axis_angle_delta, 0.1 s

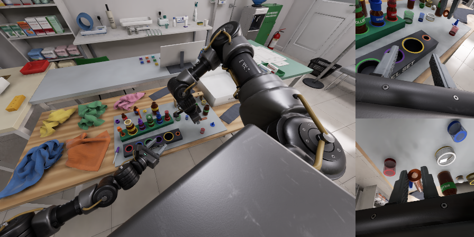R 402 -398 75, -9 -40 -91, 97 -24 1, 23. L 398 -136 76, 37 -87 -31, -92 -39 0, 57. Base. Head -36 51. Camera 112 -45 638, 51 -37 -78, -59 -81 0

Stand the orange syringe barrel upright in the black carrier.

right position: 0.2 2.1 2.0; rotation: 0.90 -0.43 -0.12 13.2; gripper: 1.7
left position: 0.0 0.0 0.0
base: 0.0 0.0 0.0
